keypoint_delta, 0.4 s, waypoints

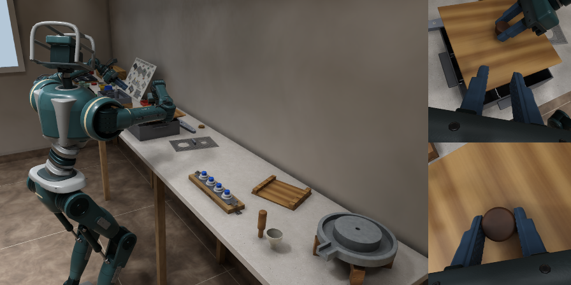R -315 631 1979, -16 81 57, 96 0 27, 35. L -495 512 1981, 78 63 0, 0 -1 -100, 27. Base. Camera 777, 1 39 92, 100 -4 0

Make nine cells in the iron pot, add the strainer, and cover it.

R470516501517499506485500496 L500500500 B500500500
